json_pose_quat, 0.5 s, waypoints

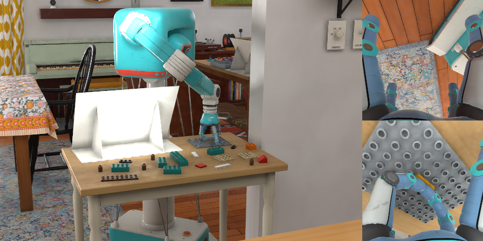R 327 -153 754, 0 -1 -100, -75 -67 0, 0, tips 0 -5 111, 91 0 113, 0 4 111, -93 0 112. L -131 349 477, 7 -3 -100, 97 -22 8, 126, tips 0 73 123, 73 0 123, 0 -73 123, -73 0 123. Base. Camera 1049 -2121 1339, -39 89 -23, 92 40 0
{"right": {"position": [0.327, -0.153, 0.754], "rotation": [0.003, 0.913, -0.409, 0.002], "gripper": 0.000, "thumb": [0.000, -0.005, 0.111], "index": [0.091, 0.000, 0.113], "middle": [0.000, 0.004, 0.111], "ring": [-0.093, 0.000, 0.112]}, "left": {"position": [-0.131, 0.349, 0.477], "rotation": [0.034, 0.781, 0.623, 0.018], "gripper": 0.126, "thumb": [0.000, 0.073, 0.123], "index": [0.073, 0.000, 0.123], "middle": [0.000, -0.073, 0.123], "ring": [-0.073, 0.000, 0.123]}, "base": [0.000, 0.000, 0.000]}

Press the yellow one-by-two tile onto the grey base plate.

{"right": {"position": [0.326, -0.153, 0.750], "rotation": [0.002, 0.913, -0.409, 0.003], "thumb": [0.000, 0.010, 0.097], "index": [0.088, 0.000, 0.115], "middle": [0.000, -0.018, 0.089], "ring": [-0.084, 0.000, 0.117]}, "left": {"rotation": [0.034, 0.781, 0.623, 0.017]}}
